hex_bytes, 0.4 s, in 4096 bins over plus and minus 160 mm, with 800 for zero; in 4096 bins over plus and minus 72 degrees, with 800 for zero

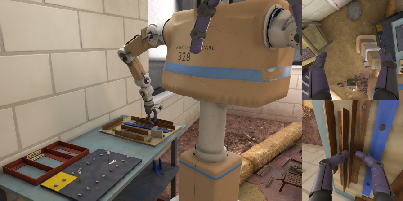R 10 507 1414, 17 94 29, -48 34 -81, 15, tips 0 -17 146, 0 15 147. L 116 3 297, 0 100 0, -64 0 77, 126, tips 0 75 146, 0 -74 147. Base. Camera 1391, 0 25 97, 100 1 0

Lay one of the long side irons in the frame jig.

7FD80881D8057F97DBED68008008008007B47FD800800800800800800000800800800800800800800800800
